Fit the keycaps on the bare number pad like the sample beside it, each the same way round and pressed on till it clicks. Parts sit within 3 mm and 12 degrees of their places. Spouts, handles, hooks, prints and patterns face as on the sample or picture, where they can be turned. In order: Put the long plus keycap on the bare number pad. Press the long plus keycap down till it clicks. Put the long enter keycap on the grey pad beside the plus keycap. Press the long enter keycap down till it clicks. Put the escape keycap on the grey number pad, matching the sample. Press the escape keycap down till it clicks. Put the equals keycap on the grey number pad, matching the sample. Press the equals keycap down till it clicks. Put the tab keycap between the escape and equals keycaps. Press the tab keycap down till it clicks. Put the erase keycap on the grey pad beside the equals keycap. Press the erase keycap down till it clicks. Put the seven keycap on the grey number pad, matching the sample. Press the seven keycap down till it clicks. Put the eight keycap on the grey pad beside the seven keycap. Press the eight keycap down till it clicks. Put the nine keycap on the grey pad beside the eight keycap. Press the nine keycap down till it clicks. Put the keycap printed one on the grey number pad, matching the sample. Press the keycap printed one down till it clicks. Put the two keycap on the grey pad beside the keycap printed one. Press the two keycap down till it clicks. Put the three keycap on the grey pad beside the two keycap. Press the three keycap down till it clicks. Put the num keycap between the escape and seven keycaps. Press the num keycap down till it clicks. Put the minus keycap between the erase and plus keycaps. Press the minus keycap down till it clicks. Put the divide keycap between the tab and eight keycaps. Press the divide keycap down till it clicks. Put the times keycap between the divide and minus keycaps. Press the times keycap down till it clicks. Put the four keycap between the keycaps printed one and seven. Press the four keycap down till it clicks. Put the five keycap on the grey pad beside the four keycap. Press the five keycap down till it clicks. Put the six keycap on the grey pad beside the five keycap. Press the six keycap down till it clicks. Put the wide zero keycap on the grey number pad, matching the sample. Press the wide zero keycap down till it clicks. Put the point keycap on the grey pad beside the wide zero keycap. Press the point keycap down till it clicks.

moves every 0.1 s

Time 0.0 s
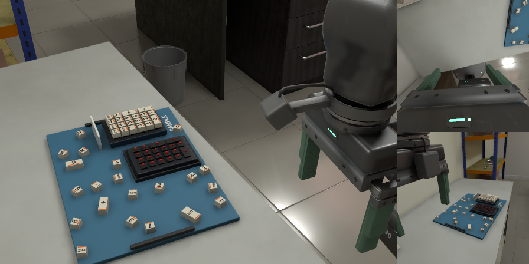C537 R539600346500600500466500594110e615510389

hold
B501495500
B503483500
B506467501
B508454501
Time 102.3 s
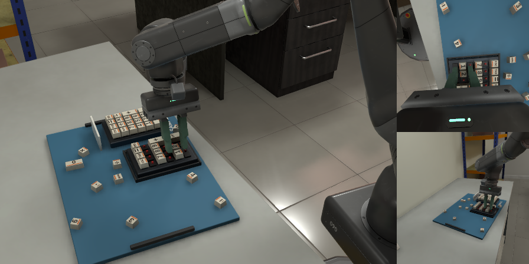C537 R489659447509597476407500463024e554549431

hold
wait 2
R501495500
R501492500500500500486
R501493500
hold
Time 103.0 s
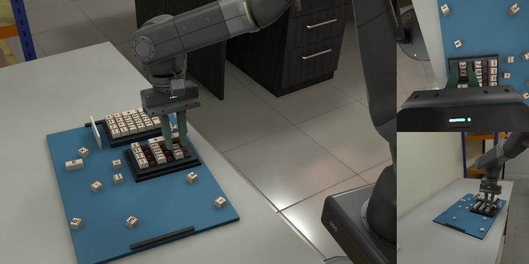C537 R489656447509597476407500463020e554548431

hold
R501500500
R501502500
R501504500
R501507499
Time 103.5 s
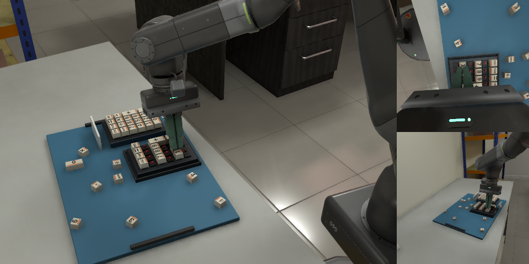C537 R489657447509597476407500463003e554549431

R501508499
R501511498
R501513498
R501513498
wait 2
R501509498
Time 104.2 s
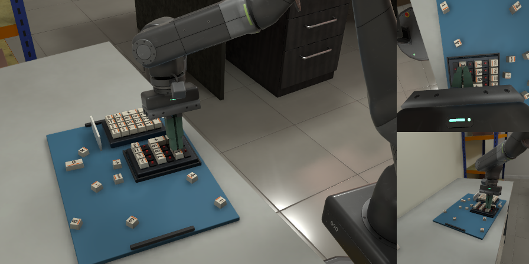C537 R489658447509597476407499463003e554549431

R501505498
R501500499
R501495498500502499520
R498494494500508500500
R495496488500517500500
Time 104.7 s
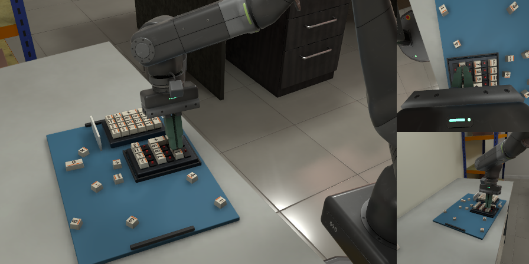C537 R488657446508597476405500468013e555548431

R490498478500532500500
R485499469500546500500
R484499466500552501500
R484499466500553501500
R484499468500552500500
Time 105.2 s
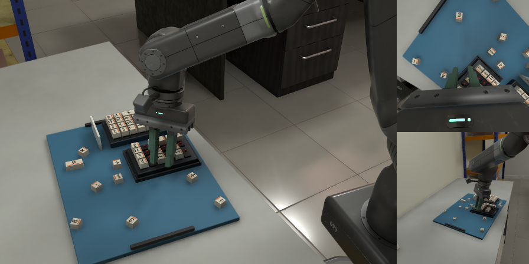C537 R481657433491597476407500536023e560545424

R485499469500551500500
R486499471500549500500
R487499473500548501500
R488501474499546501500
R489502474499545500500
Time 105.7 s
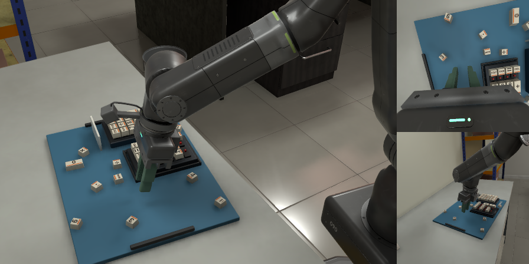C537 R473657416475597495479500598023e561544414

R490503475500545500500
R490503476500545501500
R491504477500541501500
R494504484499530500500
R497503490499518500500
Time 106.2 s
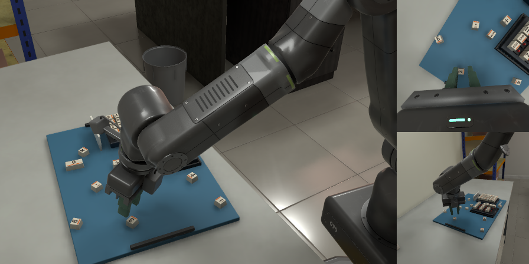C537 R467659404478597513550499587023e555549404

R500501497500509501500
R501500499
R501499500500500500500
hold
hold
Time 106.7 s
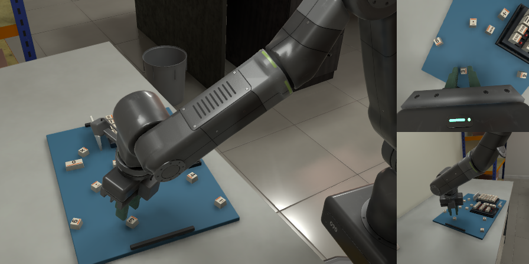C537 R467659403479597515556500583023e554549403

hold
hold
R501500501
R501500502
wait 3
R501504500
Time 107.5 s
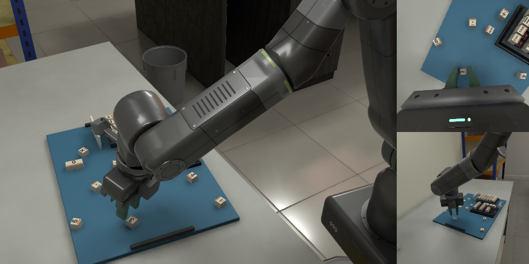C537 R467659404479597515556500583023e554549403

R501509500500501500500
R501510500
R501508500
R501505500
R501503500
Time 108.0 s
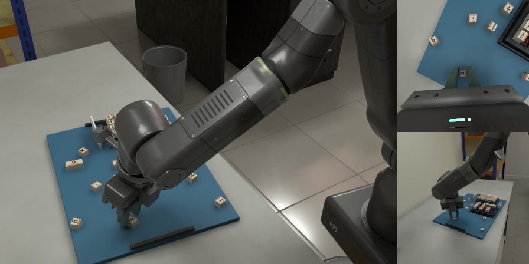C537 R467664404479597515557500582023e552551402

hold
hold
R501499500500500500489
hold
hold
hold
